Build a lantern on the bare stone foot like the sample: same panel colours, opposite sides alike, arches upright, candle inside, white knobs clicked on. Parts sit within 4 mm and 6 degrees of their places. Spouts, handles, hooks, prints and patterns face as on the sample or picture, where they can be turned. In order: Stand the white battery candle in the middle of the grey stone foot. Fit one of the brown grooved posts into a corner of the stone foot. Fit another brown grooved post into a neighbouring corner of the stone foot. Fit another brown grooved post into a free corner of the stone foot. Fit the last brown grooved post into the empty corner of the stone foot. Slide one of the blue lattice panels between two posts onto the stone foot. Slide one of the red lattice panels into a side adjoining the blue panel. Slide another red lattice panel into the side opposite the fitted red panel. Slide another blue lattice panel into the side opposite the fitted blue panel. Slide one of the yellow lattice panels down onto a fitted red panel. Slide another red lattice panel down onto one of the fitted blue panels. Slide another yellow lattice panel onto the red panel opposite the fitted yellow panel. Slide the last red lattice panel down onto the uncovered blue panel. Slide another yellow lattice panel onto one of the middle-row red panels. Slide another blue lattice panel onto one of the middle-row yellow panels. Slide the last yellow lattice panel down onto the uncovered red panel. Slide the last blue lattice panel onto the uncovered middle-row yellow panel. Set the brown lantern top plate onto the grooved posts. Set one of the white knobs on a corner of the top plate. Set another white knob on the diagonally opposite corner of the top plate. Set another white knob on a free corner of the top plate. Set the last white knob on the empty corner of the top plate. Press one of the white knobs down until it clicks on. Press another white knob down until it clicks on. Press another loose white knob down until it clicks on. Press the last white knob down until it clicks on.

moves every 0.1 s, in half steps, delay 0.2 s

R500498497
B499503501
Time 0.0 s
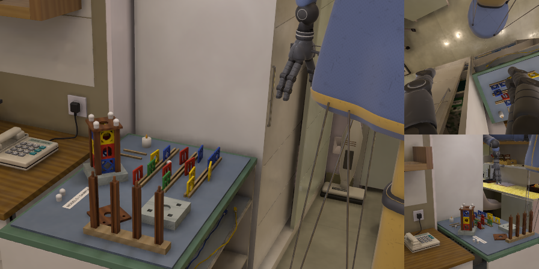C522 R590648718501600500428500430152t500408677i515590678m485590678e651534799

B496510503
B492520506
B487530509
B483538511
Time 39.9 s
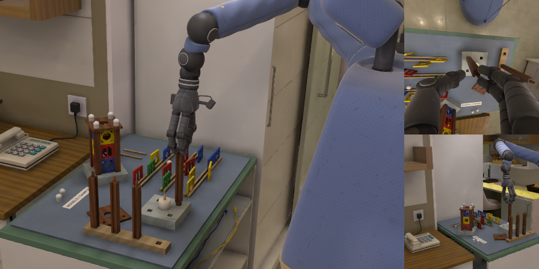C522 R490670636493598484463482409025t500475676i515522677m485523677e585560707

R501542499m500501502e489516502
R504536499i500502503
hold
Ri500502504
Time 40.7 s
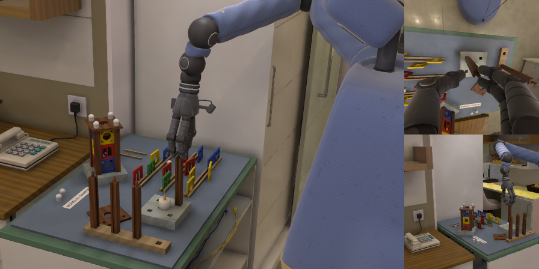C522 R490673636492598481464479409026t500475676i515523676m485524677e586563708

R503482497m500499502
R502472496m500498500
R503468494i500499498m500499498
R503478494
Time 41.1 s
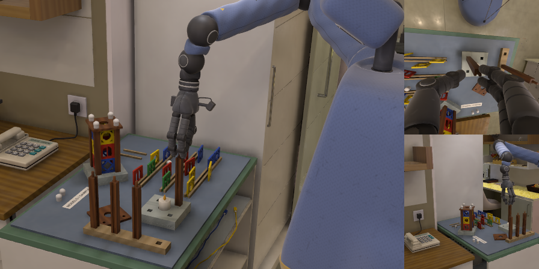C522 R490672637493598482463481409027t500475676i515525681m485525680e586562708

Ri500499497
Ri500499499
hold
hold
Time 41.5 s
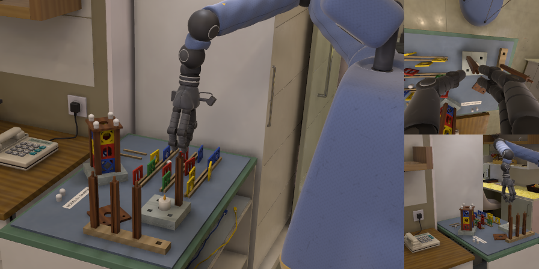C522 R491667637494598484463482409026t500475676i515524678m485523678e586559707

hold
R500484494t500497500i500503500m500502500
R496474490501496501500e500482492
R483472470504486502500t500498500
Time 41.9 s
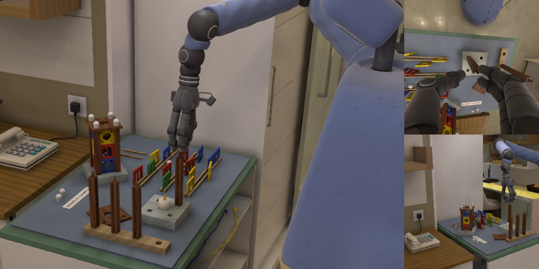C522 R491667637494598484463483409026t500475676i515523678m485524678e586559707

R465478445507476502500i500501500
R444486420510464502500
R435496405511456500500e382468433
R428500394514450500500e374464418
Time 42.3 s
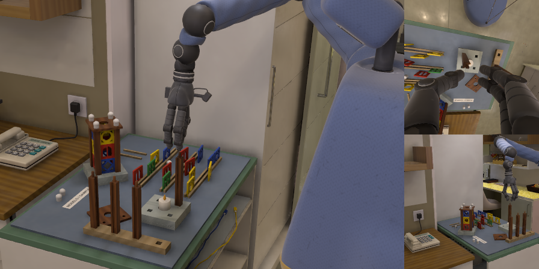C522 R487662631494599486473485405030t500473677i515526678m485525678e579554702

R427498390513448502500e374468407
R430498393511448500500e383474402
R434500400510452499500e395478403
R445508415508460500500e413490417
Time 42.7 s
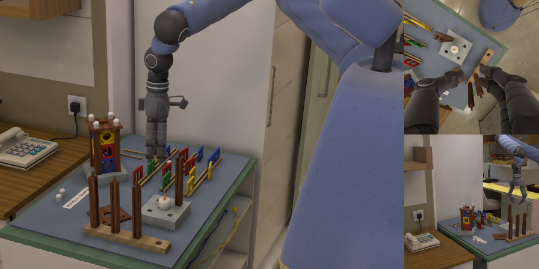C522 R471662610498600493508493401031t500473677i515526678m485525678e552546684

R458514435506470500500e434500436
R477522464503482500500
R491522484
R499516496
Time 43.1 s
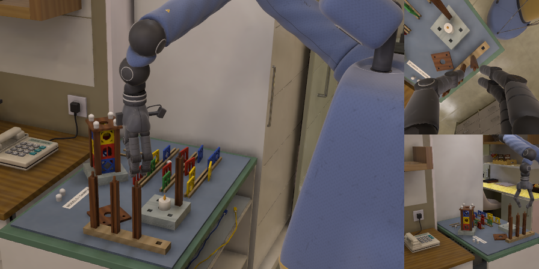C522 R459664592500600499538499407031t500473677i515526678m485525678e533542665

R500506497501500501500
hold
hold
hold
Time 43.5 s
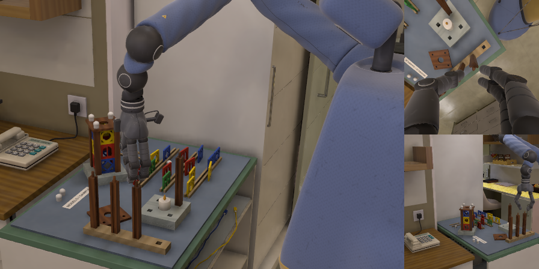C522 R458668591500600500541500409031t500473677i515526678m485525678e530544663

R501498499
hold
hold
R507504499500502500500
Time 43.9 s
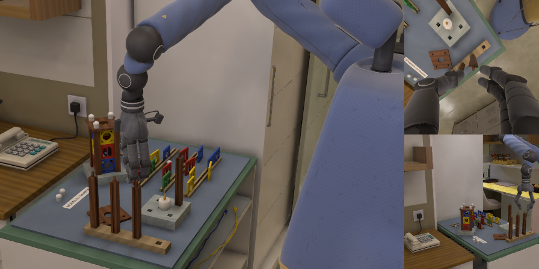C522 R458668590500600500541500409031t500473677i515526678m485525678e530544663

R511514500500504500500
R510530502
R506544500
R503550497
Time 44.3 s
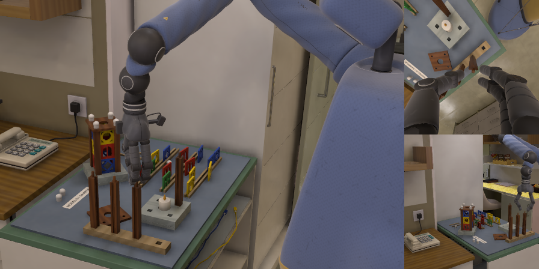C522 R460670591500600500539500408031t500473677i515526678m485525678e530545664

R502548496e484530504
R500536497e489522502
R500524497e493518504
R500510497
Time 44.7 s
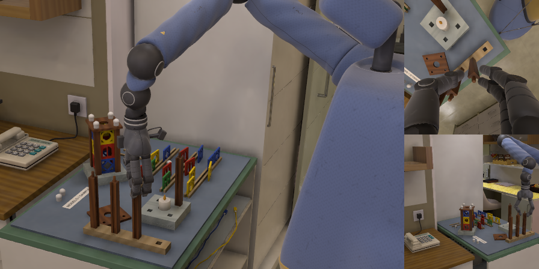C522 R460681591500600500539500408031t500473677i515526678m485525678e527551665

R500502497
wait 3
Rt500508500i500491500m500494500
Rt500511500i500489500
Rt500507500i500494500m500494500
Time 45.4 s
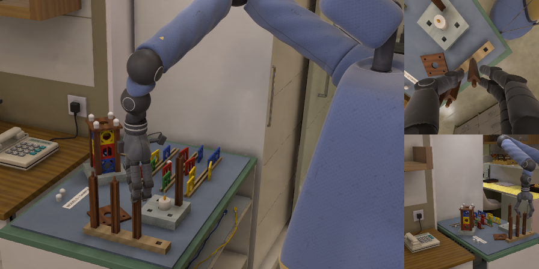C522 R460683591500600500539500408031t500473677i515526678m485525678e526553665

Rt500505500i500495500m500494500
Rt500502499i500497499m500497499
Rt500507497i500493497m500495497
Rt500510495i500491496m500493496
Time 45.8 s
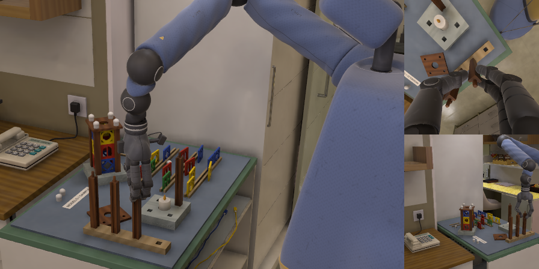C522 R460683591500600500539500408015t500481677i515518679m485519679e526553665

Rt500510496m500494498
Rt500511496i500491497m500493498
Rt500512495i500490496m500492497
Rt500513495m500491497
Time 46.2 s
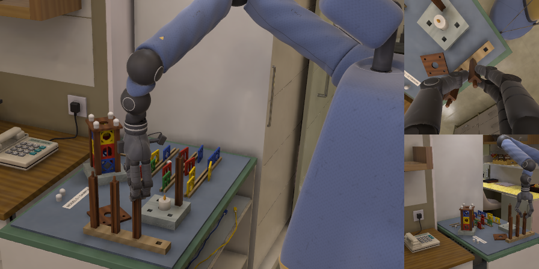C522 R460683591500600500539500408011t500483676i515516678m485517677e526553665

Ri500489496m500490497
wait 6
R501492499
R501480499
R501458499500498500500
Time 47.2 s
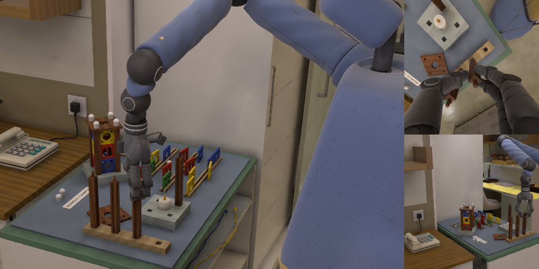C522 R460683591500600500539500408011t500483676i515516678m485517678e526553665

R503436503500494500500
R508432523500474500500
R517446550501446499500e552452520
R523460571501424499500e560454526
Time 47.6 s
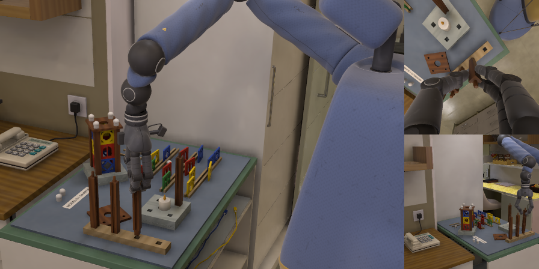C522 R460675592500600500541500409011t500484676i515516678m485517678e529549666

R524468579501416499500e563460529
R524470579500416500500e563466529
R523472577500418500500e560468526
R525474576501420499500e556470522
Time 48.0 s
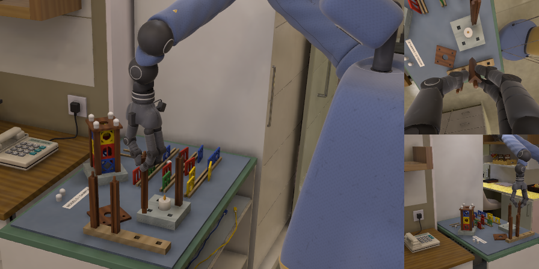C522 R464666606500600500580500439011t500484676i515516678m485517678e542539671

R523476574501418499500e555472517
R525476576501418499500e555474517
R521494563500430500500e541486517
R513526546500448500500
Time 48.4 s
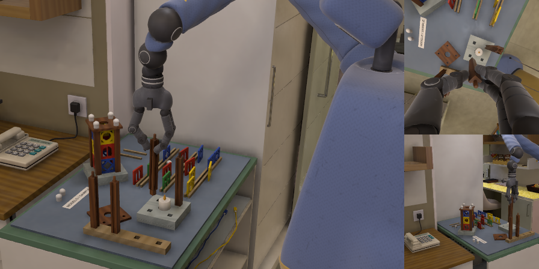C522 R469661623501600499600499496011t500484676i515516678m485517678e555531676

R509544527501468499500
R504538510
R501520499
R502506496501500501500
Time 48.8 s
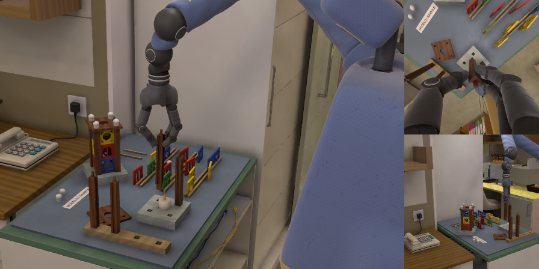C522 R473665634502600499593499536011t500484676i515516678m485517678e560531680

hold
R500498497
hold
hold
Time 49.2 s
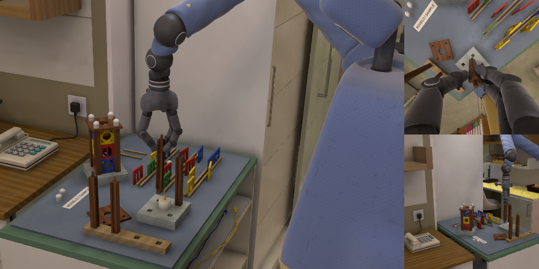C522 R473668634501600500593499537011t500484676i515516678m485517678e560533680

hold
hold
R500502500
R497510506500502497500
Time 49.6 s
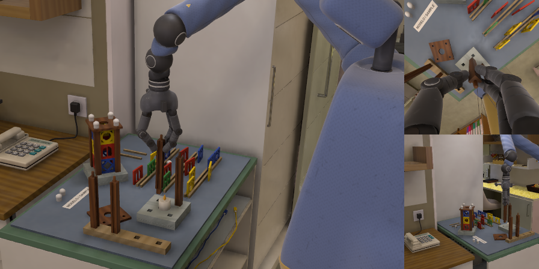C522 R473668635501600500593499537011t500484676i515516678m485517678e560533680

R493520513499504496500
R490524515499506496500
R493520513500506497500
R496512507
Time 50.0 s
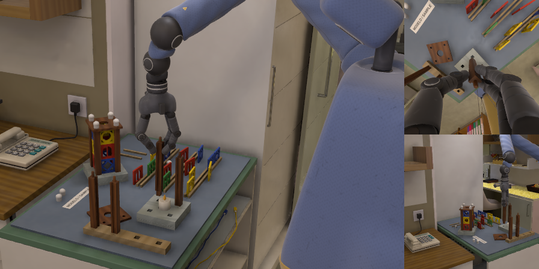C522 R472672637503600499594497535011t500484676i515516678m485517678e558535681

R499504501
R501500499501500499500
R500498497
hold
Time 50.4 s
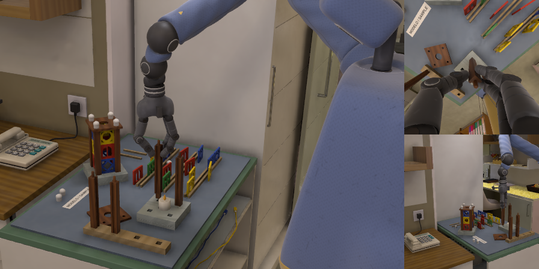C522 R471675639504600499594496533011t500484676i515516678m485517678e556537681

hold
hold
R502498493
R503502489
R503504489
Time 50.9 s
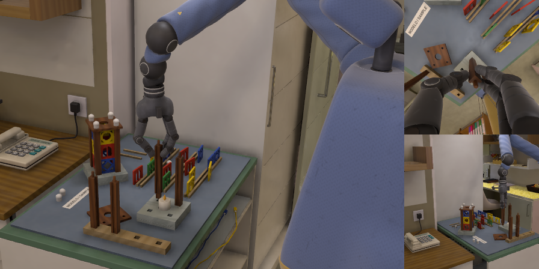C522 R471675639505600499594496533011t500484676i515516678m485517678e555537681

R502502493
R500502497
R500502497
R500504497
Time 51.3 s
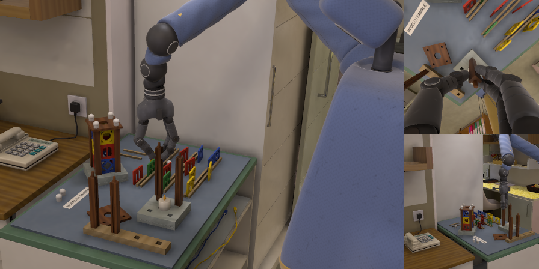C522 R471676637505600499594496533011t500484676i515516678m485517678e555538681

R500504497
hold
hold
R500504497
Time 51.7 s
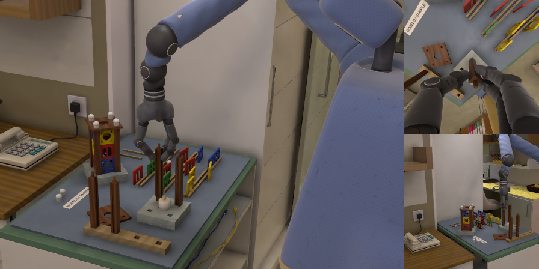C522 R471677637505600499594496533010t500484676i515516678m485517678e554539681

R500508497e494506500
Re496504498
hold
hold
Rt500514494i500489496m500490496
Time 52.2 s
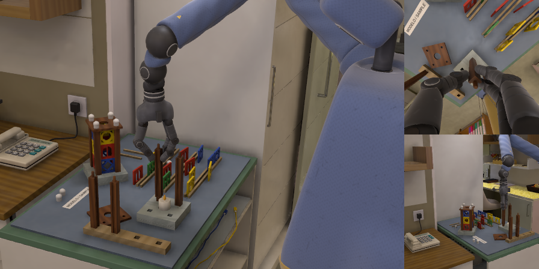C522 R471677637505600499594496533010t500484676i515516677m485517677e554538681

Rt500510496i500492497m500493497
R503502497t500503499i500497499m500497499
R503498497t500499500i500501500m500501500
Rt500498500i500502500m500502500
R501496499t500497500i500503500m500503500
R501486499i500503500m500503500
R500472497
R502454496t500498500i500502500
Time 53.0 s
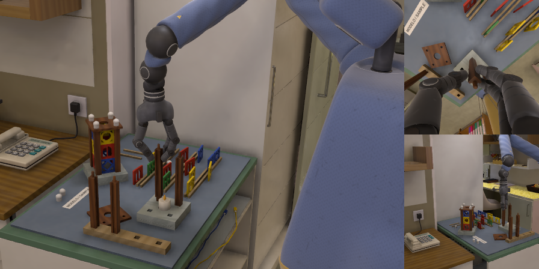C522 R471677638505600499594496533016t500480676i515518677m485520677e554538681

R502444496500502500500
R500456497500512497500t500498500i500502500
R496476501500526494500m500500501
R493494501500546492500e484514501
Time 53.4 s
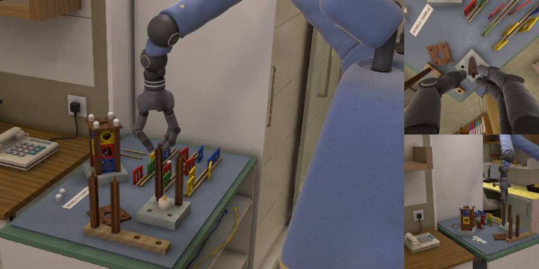C522 R471668637505600499595496532020t500478676i515520677m485521677e558534680

R490500504500564489500
R493500504500570486500
R493502504502564487500e477526502
R496506501503548489500
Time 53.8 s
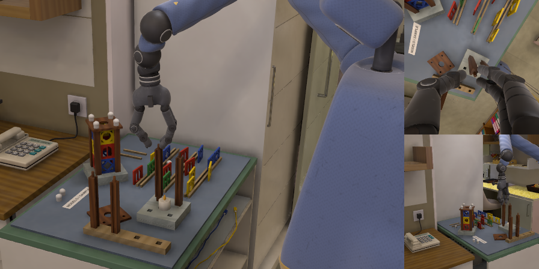C522 R470666639511599496599489494022t500477676i515522678m485521678e555536680

R497508500502530493500
R499518499501514499500
R501528499
R501534499i500500501
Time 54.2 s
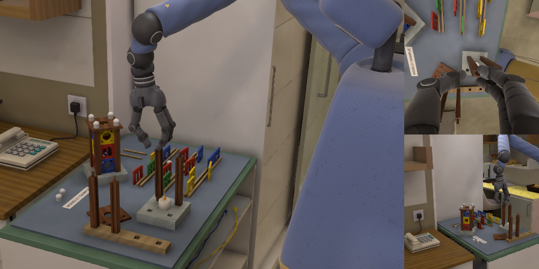C522 R469668639516598493592483465022t500477676i515522678m485521678e552540680

R501542499501500499500m500503502
R503544500m500506504
R503542500m500509506
R504536502m500510508
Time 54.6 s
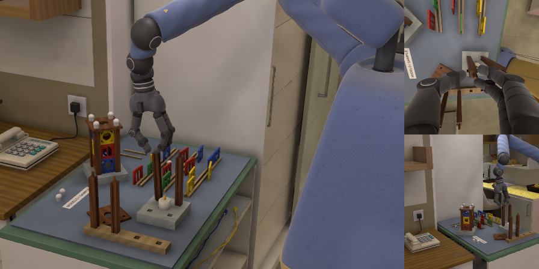C522 R469673639517598492591482463019t500477676i515522678m485515673e550543681

Rm500510509
Rm500511509
Rm500513510
R503522500m500514511
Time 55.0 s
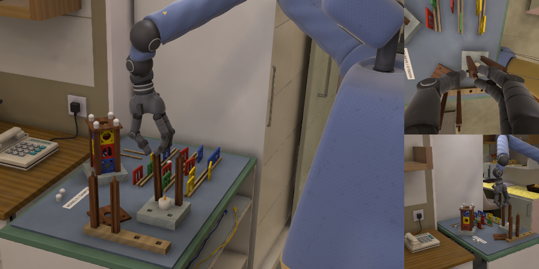C522 R469673639517598492591481463020t500477676i515522679m485517673e549545682

R503510500m500515511
R503496500m500513509
R503484500i500499499e510482496
R504474496m500502502
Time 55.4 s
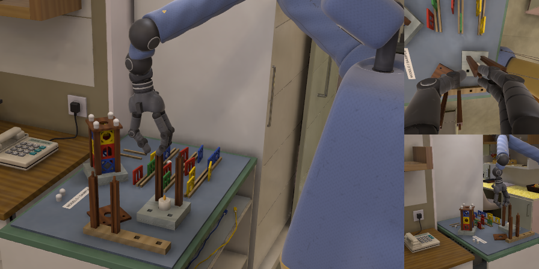C522 R468672639518598491591480463025t500477676i515522679m485527681e549544681

R504468493m500495498
R503476494m500491495
Rm500491495
hold
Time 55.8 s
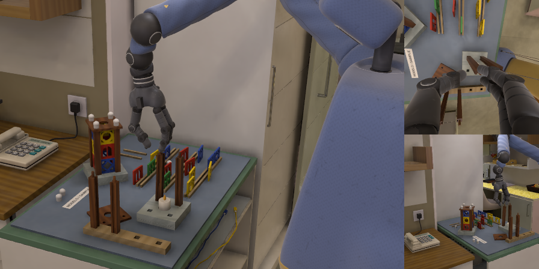C522 R469668640516598493591482463026t500477676i515521678m485529683e551541680

Rm500498498
Rm500499499
hold
hold
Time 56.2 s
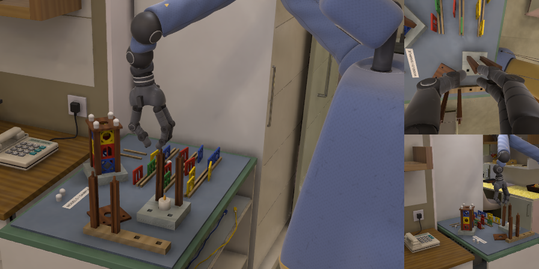C522 R469667640516598493591482463022t500477676i515521678m485522678e552540680

R506504495
R509514492
R509524492
R504530493
R499528499
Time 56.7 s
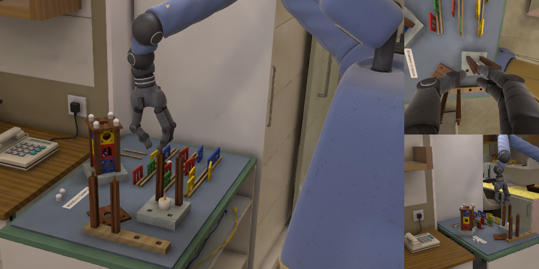C522 R470669639516598493591482463022t500477676i515521678m485522678e552541681

R496524501
R494532503
R494536503i500501502
R497536503m500502503
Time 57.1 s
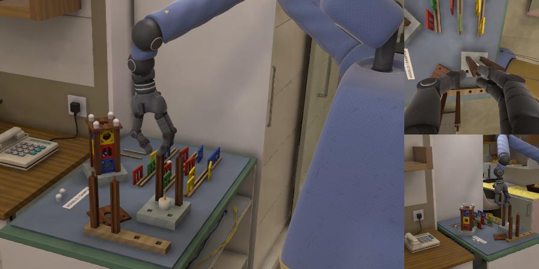C522 R470673639517598493591482463022t500477676i515521677m485521677e550544681

Ri500502504
R500526500m500501504
R501514499i500502505m500501504
R501498499
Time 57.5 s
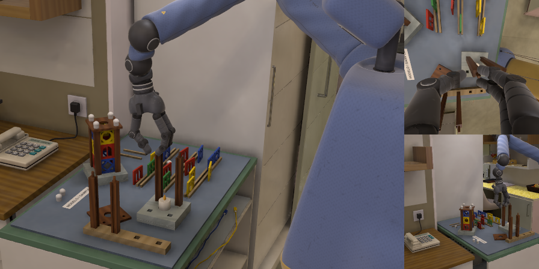C522 R469673639518598492591480463022t500477676i515521676m485522676e548545681

R503482497e517484503
R504472496m500499501
R503466494i500499499m500499499
R503476494i500498498m500499498
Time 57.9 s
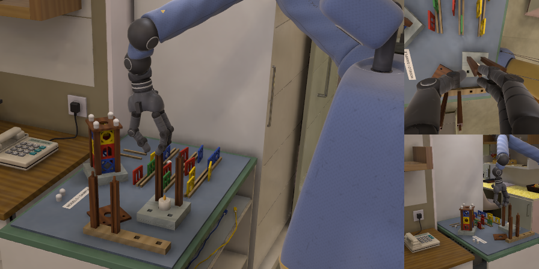C522 R468672640518598493591481463024t500477676i515523680m485523680e549543680

hold
hold
hold
hold
